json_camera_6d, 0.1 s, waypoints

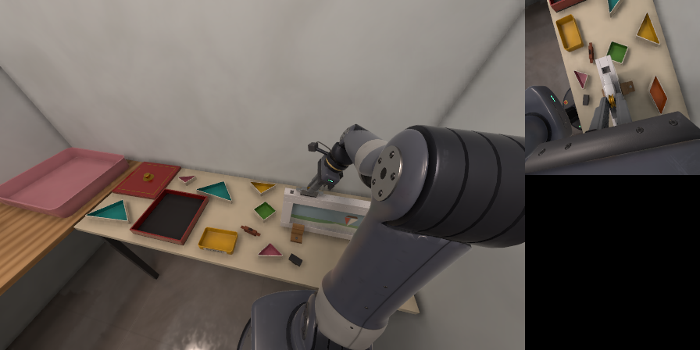R 176 47 629, -35 63 69, 23 -66 71, 15. Head -3 43. Camera 742, 0 -73 -68
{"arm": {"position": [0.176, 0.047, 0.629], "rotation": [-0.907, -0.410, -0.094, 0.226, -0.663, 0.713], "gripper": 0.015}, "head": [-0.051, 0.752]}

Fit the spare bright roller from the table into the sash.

{"arm": {"position": [0.175, 0.052, 0.637], "rotation": [-0.907, -0.410, -0.094, 0.226, -0.663, 0.713], "gripper": 0.000}, "head": [-0.055, 0.753]}
